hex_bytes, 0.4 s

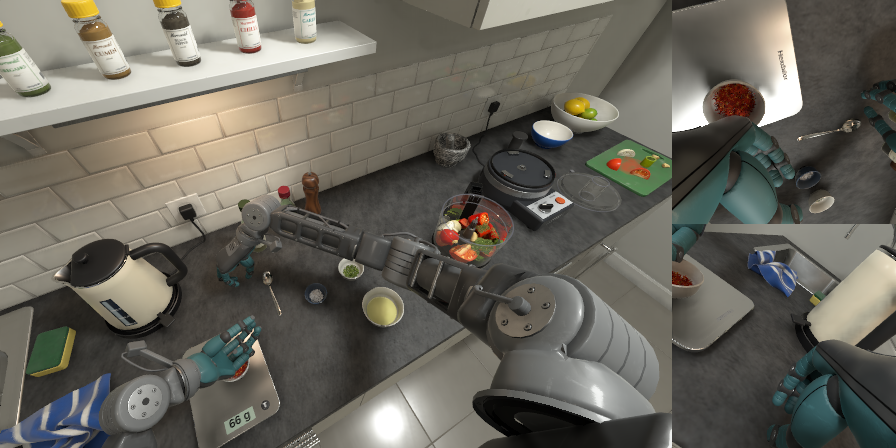R -257 695 388, 0 100 -1, -88 0 -47, 20, tips 15 30 124, 23 64 126, 6 64 125, -10 40 66. L -179 602 222, 66 1 75, 1 -100 0, 27, tips 15 -26 124, 24 -68 125, 7 -68 125, -10 -40 66. Base. Head -63 50. Camera 733, 0 77 64, 100 0 0

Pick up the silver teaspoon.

8DF7337F5800800856CC7800800800800800800800800800800800800800800800800800800B7F800800800800800800800800800800800800800800800800800
